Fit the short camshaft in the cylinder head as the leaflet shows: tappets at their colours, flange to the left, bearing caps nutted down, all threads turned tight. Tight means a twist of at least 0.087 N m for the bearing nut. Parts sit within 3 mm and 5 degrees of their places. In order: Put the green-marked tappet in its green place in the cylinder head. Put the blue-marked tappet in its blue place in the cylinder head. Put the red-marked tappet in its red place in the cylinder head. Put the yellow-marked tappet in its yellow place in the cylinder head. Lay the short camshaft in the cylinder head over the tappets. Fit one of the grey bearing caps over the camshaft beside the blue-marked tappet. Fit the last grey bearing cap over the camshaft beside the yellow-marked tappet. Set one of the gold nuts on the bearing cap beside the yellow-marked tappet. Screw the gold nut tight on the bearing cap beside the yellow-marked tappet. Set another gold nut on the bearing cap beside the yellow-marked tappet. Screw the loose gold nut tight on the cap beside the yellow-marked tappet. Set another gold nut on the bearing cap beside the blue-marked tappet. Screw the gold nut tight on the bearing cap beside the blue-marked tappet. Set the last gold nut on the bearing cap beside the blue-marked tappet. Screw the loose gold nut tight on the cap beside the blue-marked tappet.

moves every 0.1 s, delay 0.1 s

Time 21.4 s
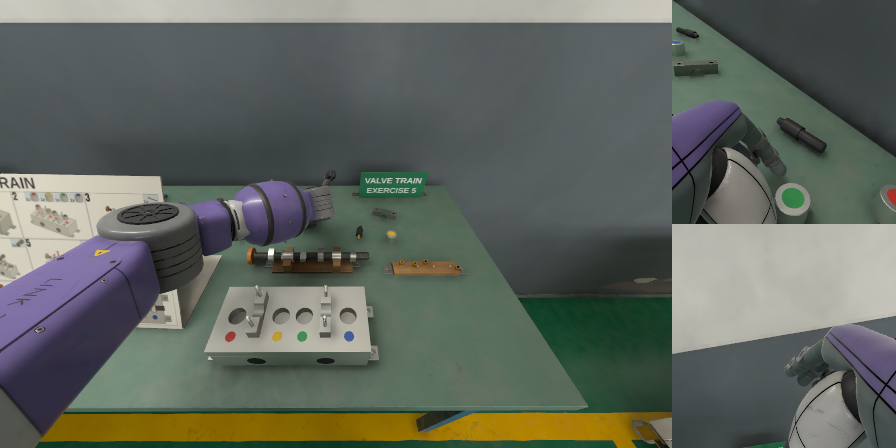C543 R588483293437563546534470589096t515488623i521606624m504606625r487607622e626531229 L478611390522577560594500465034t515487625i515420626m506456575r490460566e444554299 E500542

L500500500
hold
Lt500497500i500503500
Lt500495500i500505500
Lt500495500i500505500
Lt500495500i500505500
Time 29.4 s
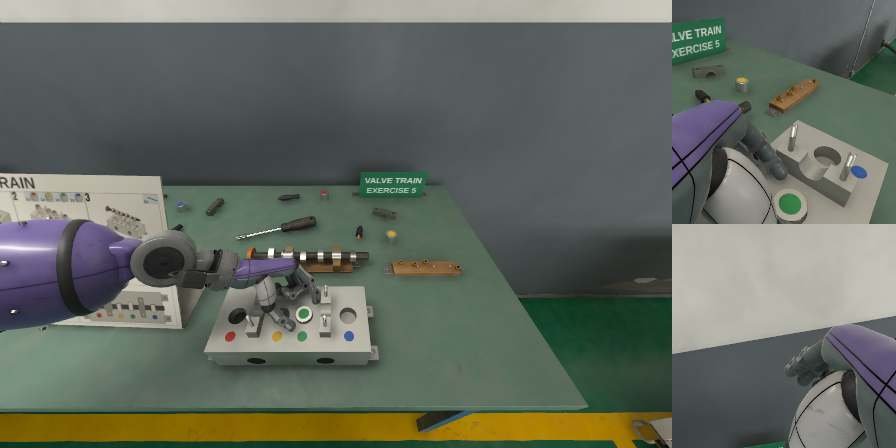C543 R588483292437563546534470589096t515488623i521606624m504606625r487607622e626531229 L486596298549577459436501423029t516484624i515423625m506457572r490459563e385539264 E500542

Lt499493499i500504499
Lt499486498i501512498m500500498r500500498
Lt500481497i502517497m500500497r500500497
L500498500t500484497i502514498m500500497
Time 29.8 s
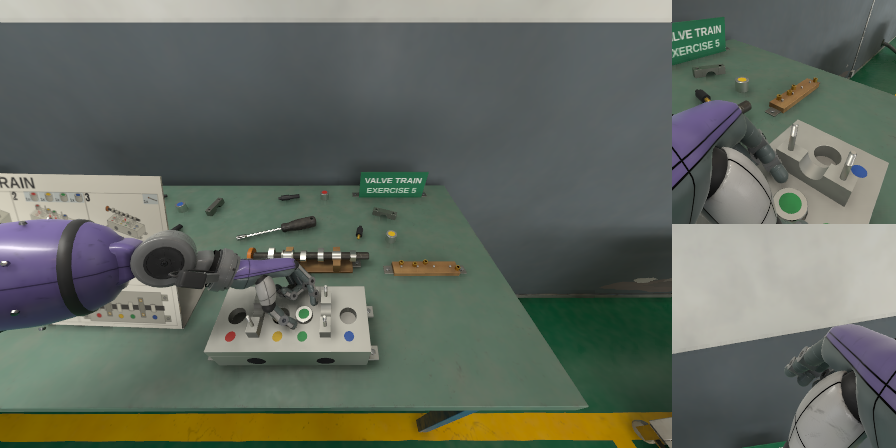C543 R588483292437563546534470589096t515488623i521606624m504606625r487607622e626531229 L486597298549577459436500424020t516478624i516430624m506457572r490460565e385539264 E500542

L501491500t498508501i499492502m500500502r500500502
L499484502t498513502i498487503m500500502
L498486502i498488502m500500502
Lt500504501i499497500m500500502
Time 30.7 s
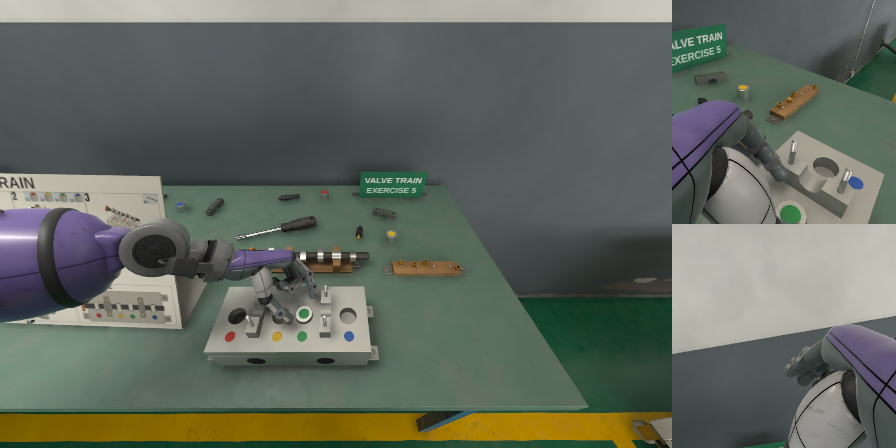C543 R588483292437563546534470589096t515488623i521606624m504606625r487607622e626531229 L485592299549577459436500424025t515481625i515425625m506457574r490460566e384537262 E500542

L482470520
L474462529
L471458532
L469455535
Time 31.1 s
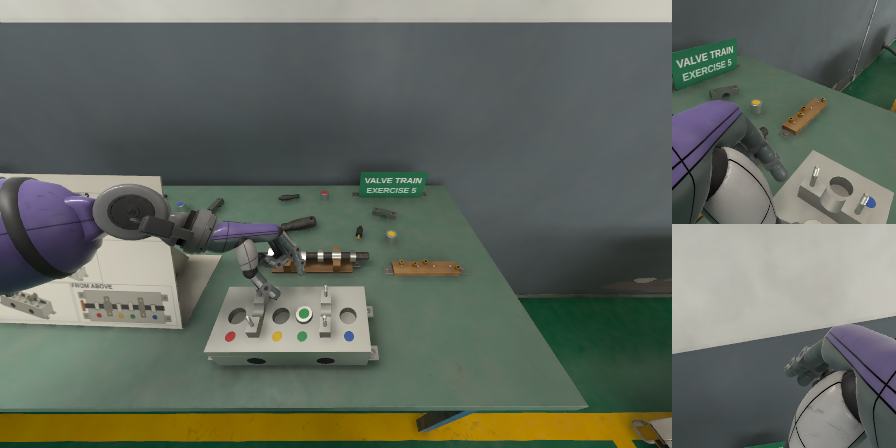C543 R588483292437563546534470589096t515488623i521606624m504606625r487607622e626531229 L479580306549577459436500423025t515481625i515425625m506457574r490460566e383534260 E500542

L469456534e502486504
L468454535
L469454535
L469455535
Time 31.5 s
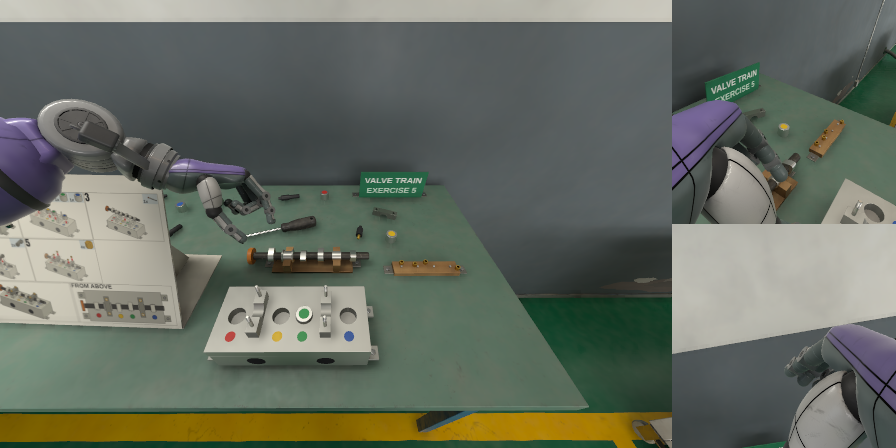C543 R588483292437563546534470589096t515488623i521606624m504606625r487607622e626531229 L466561320549577459436500423025t515481625i515425625m506457574r490460566e383529261 E500542

L470457534
L472460531
L477467525e513485517
L482475520e514485514
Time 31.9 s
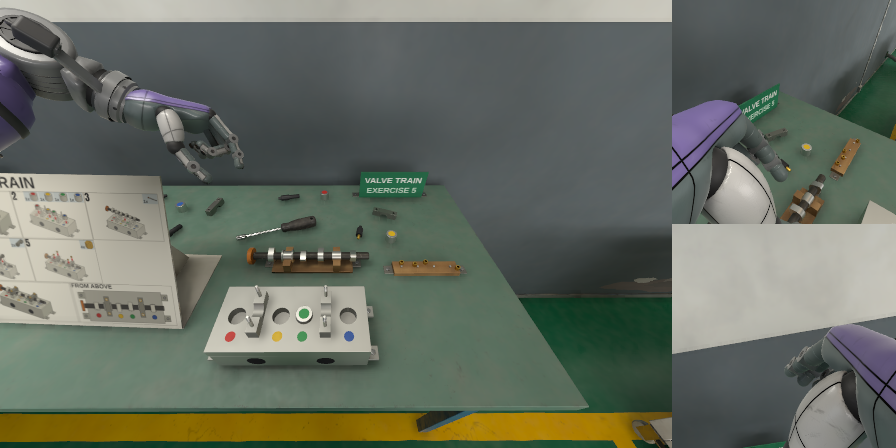C543 R588483292437563546535470589096t515488623i521606624m504606625r487607622e626531229 L453543334549577459435500424025t515481625i515425625m506457574r490460566e388524269 E500542

L485479517
L488484513
L491485511
L494492507
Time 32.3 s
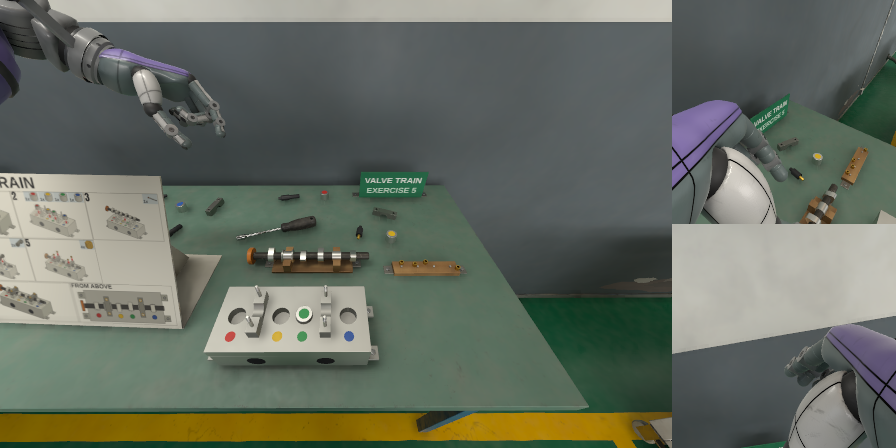C543 R588483292437563546534470589096t515488623i521606624m504606625r487607622e626531229 L447534341549577459435500424025t515481625i515425625m506457574r490460566e393519274 E500542

hold
hold
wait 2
B502503500
B504508500
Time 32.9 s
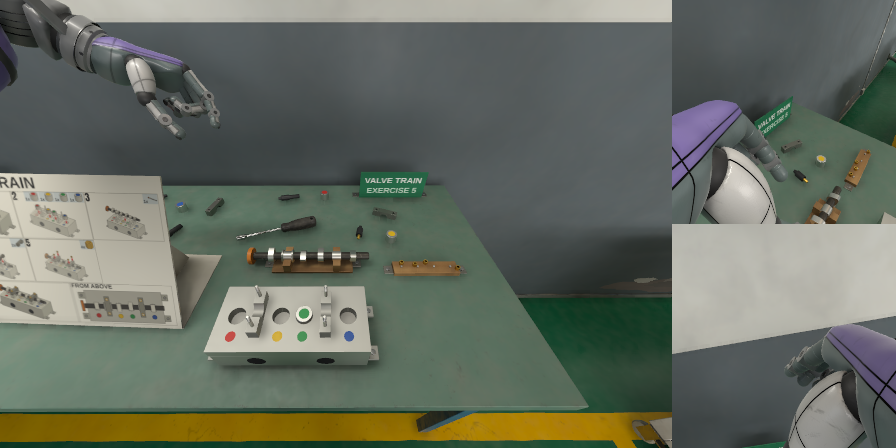C543 R588483292437563546534470589096t515488623i521606624m504606625r487607622e626531229 L445532343549577459436500424025t515481625i515425625m506457574r490460566e395518276 E500542

B506514500
B508519500
B511523500
B513527500
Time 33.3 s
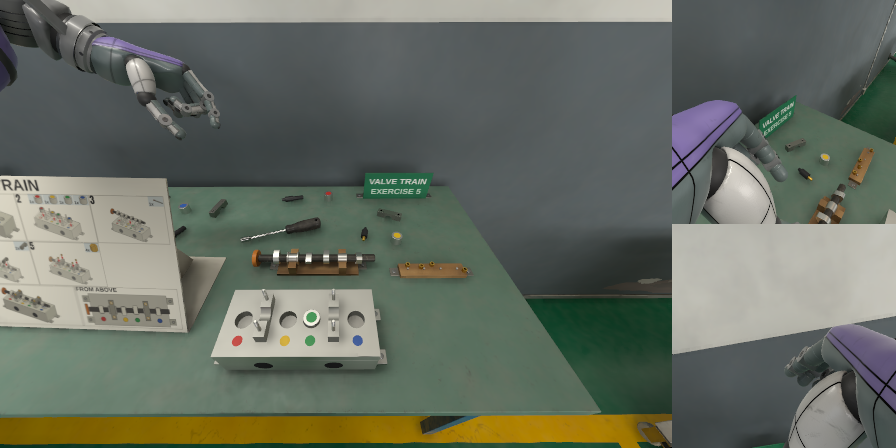C543 R588483292437563546534470589096t515488623i521606624m504606625r487607622e626531229 L445532343548577459436500424025t515481625i515425625m506457574r490460566e395518276 E500542

B515531500
B516534500
B516536500
B517538500
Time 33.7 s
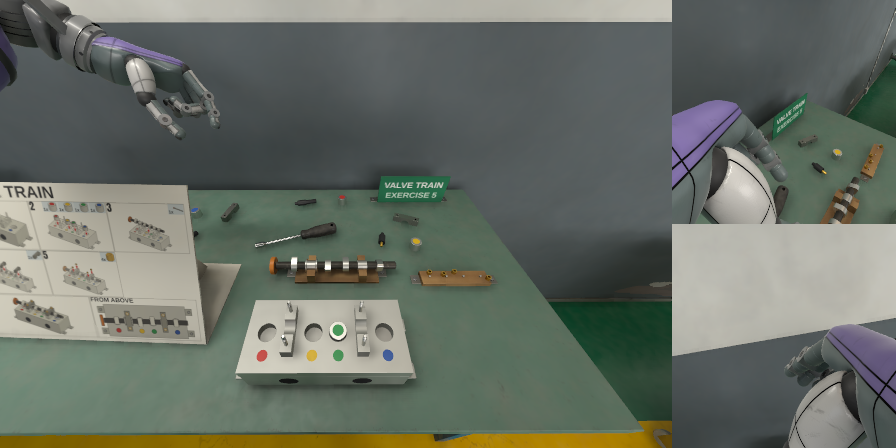C543 R588483292437563546534470589096t515488623i521606624m504606625r487607622e626531229 L445532343548577459436500424025t515481625i515425625m506457574r490460566e395518276 E500542

B518539501
B519539501
B519539500
B518538500
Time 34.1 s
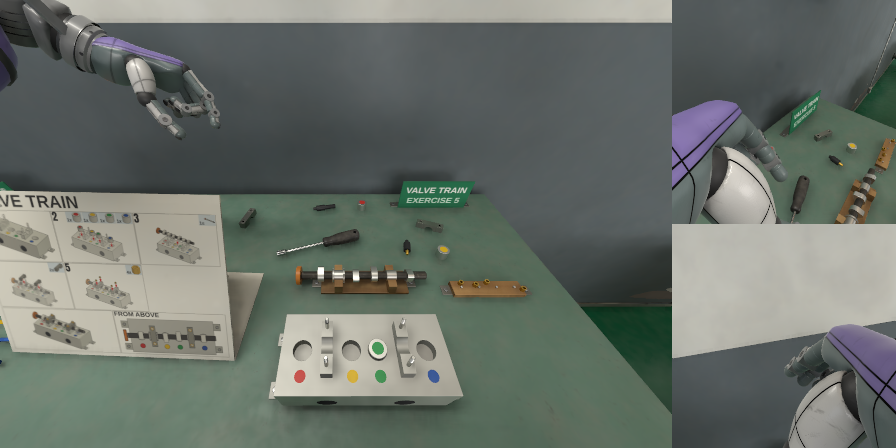C543 R588483292437563546534470589096t515488623i521606624m504606625r487607622e626531229 L445532343548577459436500424025t515481625i515425625m506457574r490460566e395518276 E500542

B516536500
B515534500
B514531500
B513527500
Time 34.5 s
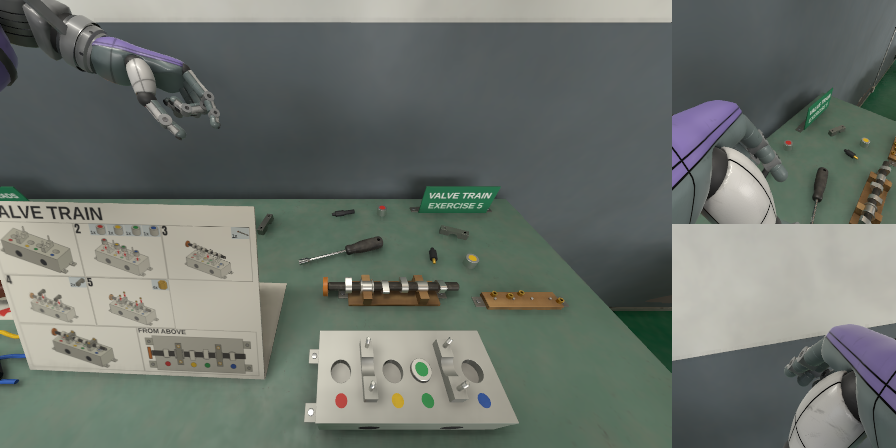C543 R588483292437563546534470589096t515488623i521606624m504606625r487607622e627531229 L445532343549577459436500424025t515481625i515425625m506457574r490460566e395518276 E500542

B511522500
B509518500
B506513500
B504508500
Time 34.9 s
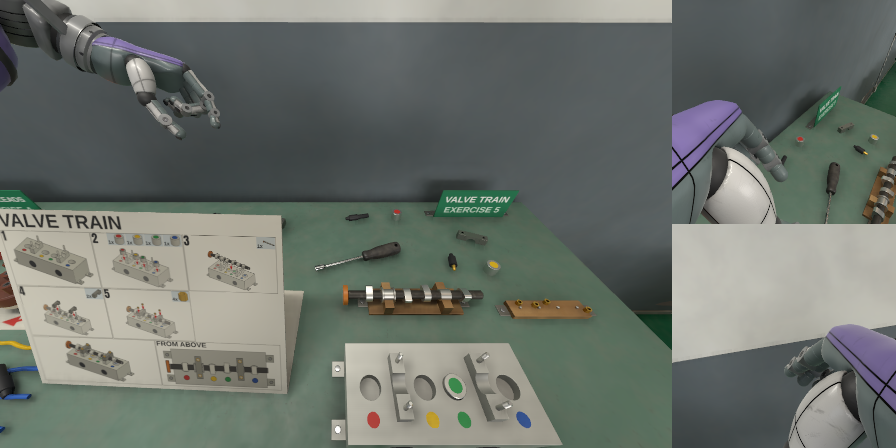C543 R588483292437563546534470589096t515488623i521606624m504606625r487607622e627531229 L445532343549577459436500424025t515481625i515425625m506457574r490460566e395518276 E500542

hold
hold
hold
hold
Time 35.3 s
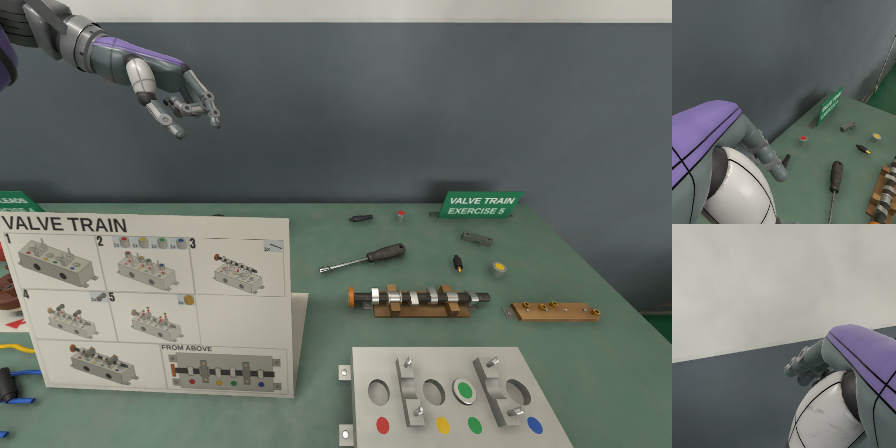C543 R588483292437563546535470589096t515488623i521606624m504606625r487607622e626531229 L445532343549577459436500424025t515481625i515425625m506457574r490460566e395518276 E500542

hold
hold
hold
hold
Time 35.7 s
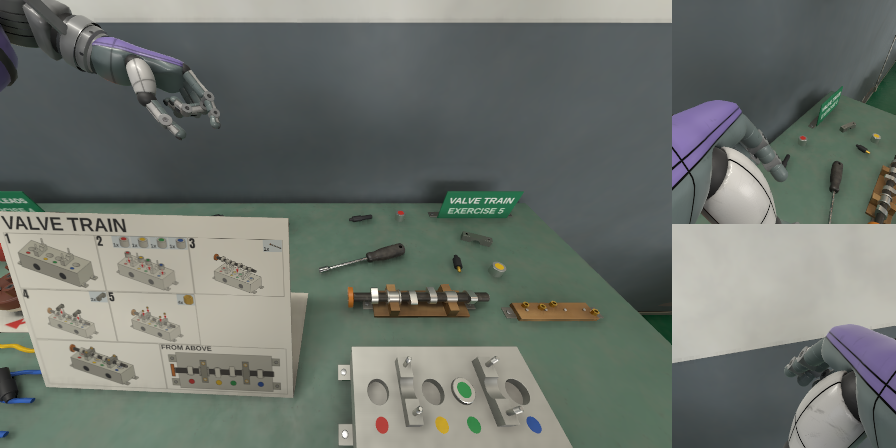C543 R588483292437563546534470589096t515488623i521606624m504606625r487607622e626531229 L445532343549577459436500424025t515481625i515425625m506457574r490460566e395518276 E500542

R500504501e500504501 L500505500e500515505
R500512502499500500500e500511503 L501514501499500500500e503539511
R500521503e500520504 L500524501e506558516
R500524501e500524504 L500524501e508558516
R500524499e500526504 L499522500e510554515
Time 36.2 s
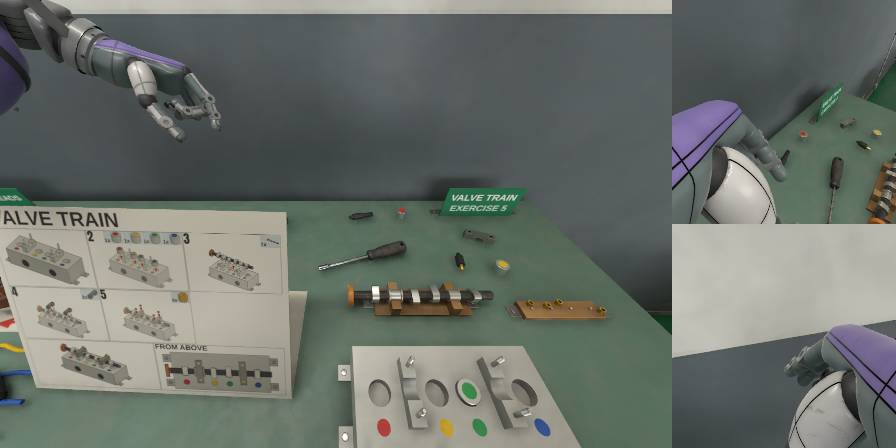C543 R588483292437564545535471589096t515488623i521606624m504606625r487607622e626531229 L446533342548577458435499424025t515481625i515425625m506457574r490460566e396527278 E500542

R500518498e500520502 L500516499e512544514
R500510497501500500500e500512501 L500507499501500500500e513531513
R500502498 L500500499e510516509
hold
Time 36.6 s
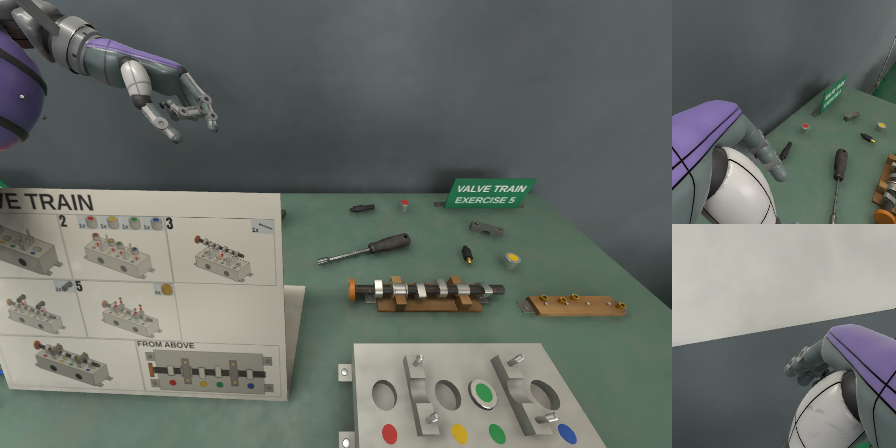C543 R588482289437563545535470589096t515488623i521606624m504606625r487607622e626531228 L445532340549577459436500423025t515481625i515425625m506457574r490460566e401537282 E500542

hold
hold
hold
R500501501
R500502503500500501500
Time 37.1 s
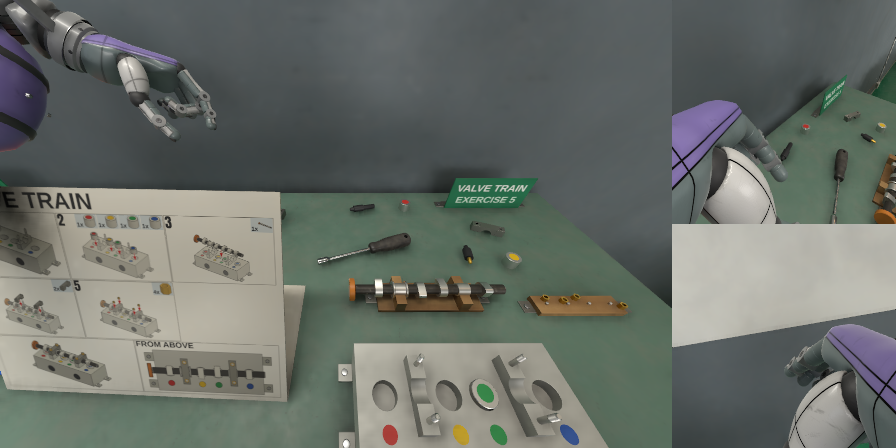C543 R588482289437563546535470589096t515488623i521606624m504606625r487607622e626531228 L445531339548577459436500423025t515481625i515425625m506457574r490460566e402539283 E500542

R500504508499501502500
R500506513498501504500
R500509518497501505500e500507509
R500511524497502506500e499509512
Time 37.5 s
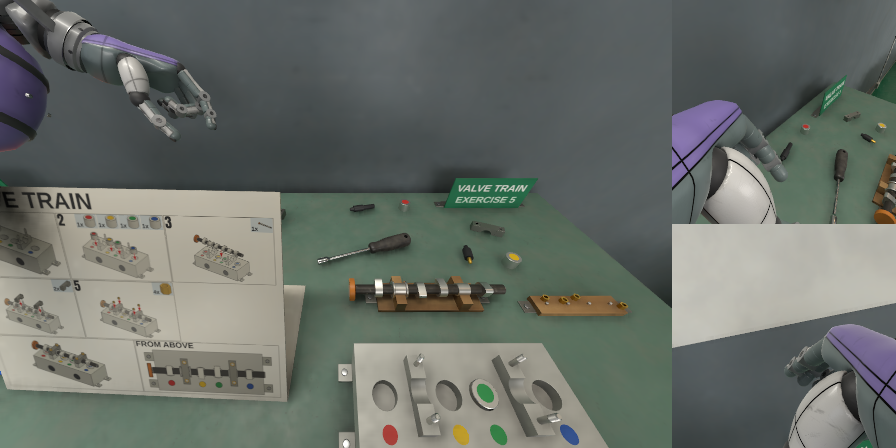C543 R588484293435562545536473589096t515488623i521606624m504606625r487607622e626532229 L445531339549577459436500423025t515481625i515425625m506457574r490460566e402539283 E500542

R498514529497502507500e498509514
R495517533496502507500e498510514
R492520537495502508500e497512517
R488523540495502508500e495512522
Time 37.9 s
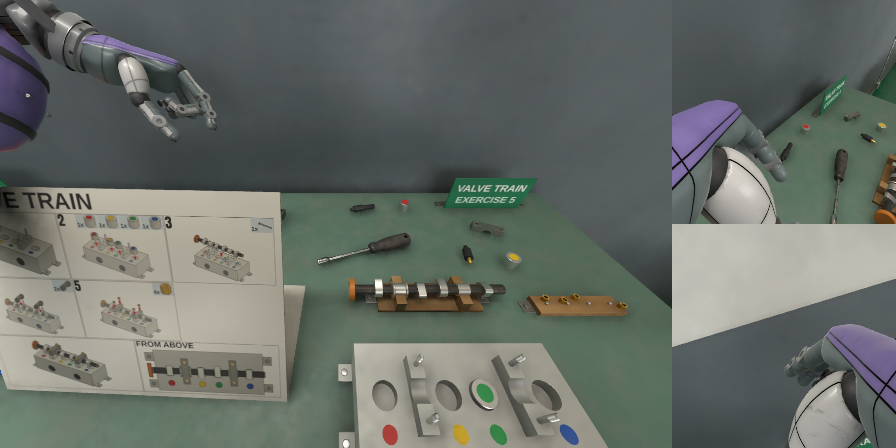C543 R586489305431558543541481589096t515488623i521606624m504606625r487607622e626535234 L445531339548577459436500423025t515481625i515425625m506457574r490460566e402538283 E500542

R483526543495502508500e494512523
R477527544495501507500e493511524
R471528543495501506500e492509525
R465530543495500505500e490509527
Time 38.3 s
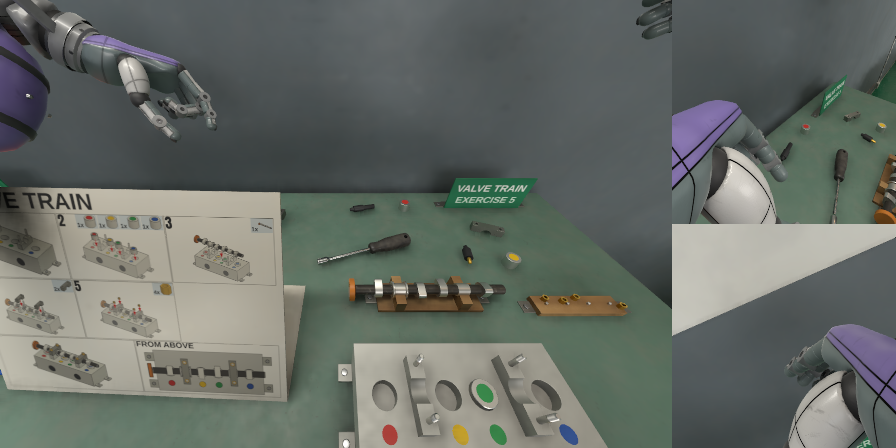C543 R579500323426553540544493590096t515488623i521606624m504606625r487607622e624540243 L445532340548577459436500423025t515481625i515425625m506457574r490460566e402539283 E500542

R459532540496499504500e489507527
R454532537496498503500e488505527
R448534534496497502500e487504527
R446532529497496501500e485501528
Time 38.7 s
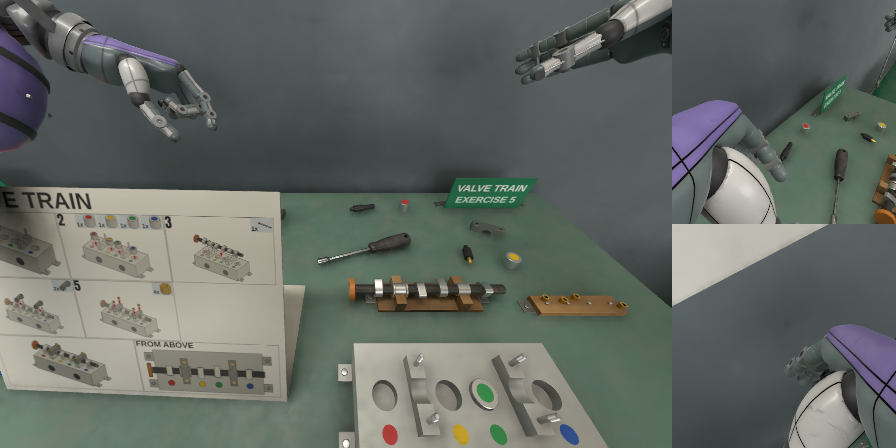C543 R561513338422552535542501591096t515488623i521606624m504606625r487607622e619543254 L445532339548577459436500423025t515481625i515425625m506457574r490460566e402539283 E500542

R443533525498496499500e485499527
R442533519498495498500e484498526
R443532513499495498500e484496524
R445532508500494497500e484495522
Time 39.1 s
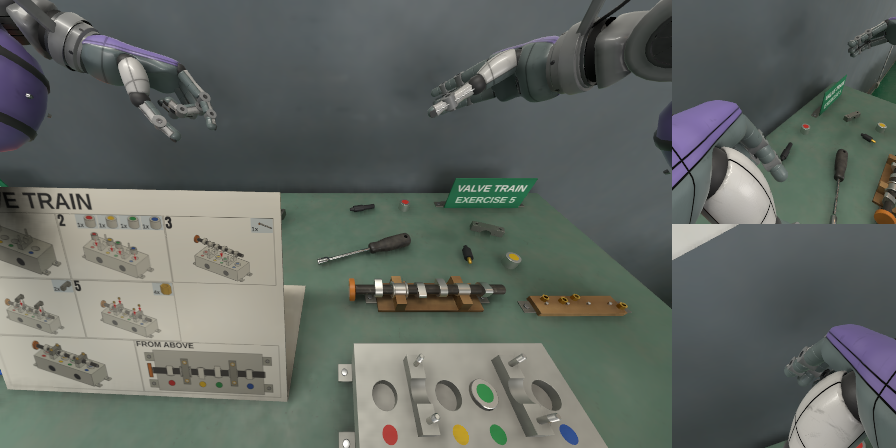C543 R538526348421554528536504593096t515488623i521606624m504606625r487607622e613543266 L445532340548577459436500423025t515481625i515425625m506457574r490460566e402539283 E500542

R448532504500494496500e484494521
R453528501500494496500e486492518
R458528498500494496500e487492516
R464525496500494496500e489492513
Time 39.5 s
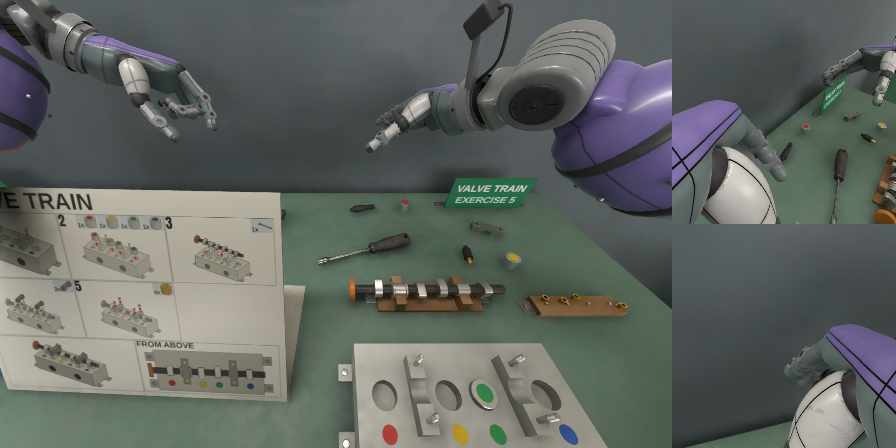C543 R517539349422558521528502596096t515488623i521606624m504606625r487607622e606540274 L445532340548577459436500423025t515481625i515425625m506457574r490460566e402539282 E500542

R469524495500495496500e489493512
R474520495501495496500e490494510
R480517495500496497500e492495508
R485513495500497498500e494495506
